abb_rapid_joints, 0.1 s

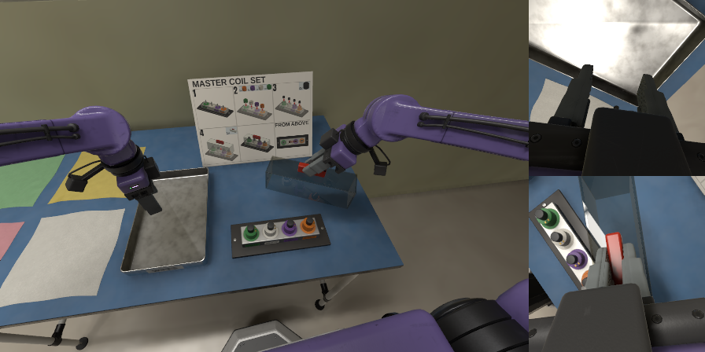R joints 163 65 22 125 -40 -55 -11, 462 -208 196, 28 48 -83, 87 -50 0, 16. L joints 144 34 36 110 -30 -77 -7, 470 189 162, 0 0 -100, -97 -26 0, 51. Torso joints 741. Base. Head -12 50. Camera 126 -17 603, 63 -13 -77, -21 -98 0
T_ROB_R: MoveAbsJ [162.6,65.0,21.7,124.6,-39.7,-55.1,-11.3], vmax, fine, tool0;
T_ROB_R: g_MoveTo 15.6;
T_ROB_L: MoveAbsJ [144.0,34.4,36.3,109.7,-30.2,-77.4,-7.4], vmax, fine, tool0;
T_ROB_L: g_MoveTo 50.9;
Set_torso [741.0];
Set_base [0.0,0.0,0.0];
Set_head [-12.1,50.0];

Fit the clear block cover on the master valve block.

T_ROB_R: MoveAbsJ [155.5,65.4,31.2,126.9,-36.3,-58.0,-16.0], vmax, fine, tool0;
T_ROB_R: g_MoveTo 7.8;
T_ROB_L: MoveAbsJ [144.0,34.5,36.2,109.8,-30.3,-77.3,-7.5], vmax, fine, tool0;
